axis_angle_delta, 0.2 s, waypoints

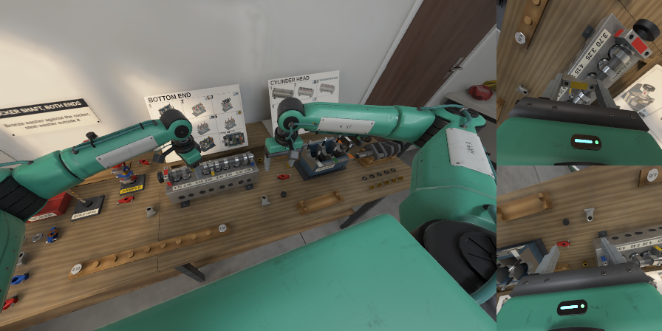R 470 -266 1018, 0 1 -100, 8 100 1, 84. L 580 37 982, 0 0 -100, 91 42 0, 63. Base. Camera 130 -27 1478, 62 -22 -76, -33 -94 0

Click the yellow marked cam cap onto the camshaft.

right position: -0.1 0.0 0.0; rotation: 0.02 0.01 1.00 2.6
left position: 1.6 -2.3 0.7; rotation: 0.01 0.01 -1.00 9.0; gripper: 5.3
base: 0.0 0.0 0.0
